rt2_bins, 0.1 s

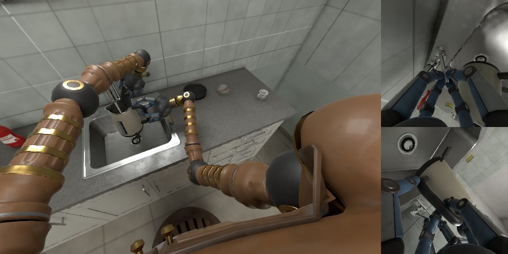R 758 -8 99, 25 93 -26, 7 26 96, 145, tips 0 -91 177, 7 -1 177, 0 74 178, -7 -1 177. L 919 46 129, 23 50 -84, -20 -82 -54, 8, tips 0 19 178, 12 -3 180, -2 -9 178, -13 -1 180. Camera 109 -30 742, 55 -24 -80, -40 -92 0

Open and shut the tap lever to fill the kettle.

0 128 128 128 128 128 128 85 128 128 128 128 128 128 128 128 128 128 128 128 128 128 128 128 128 128 255 128 128 128 128 129 128 128 128 128 128 128 128
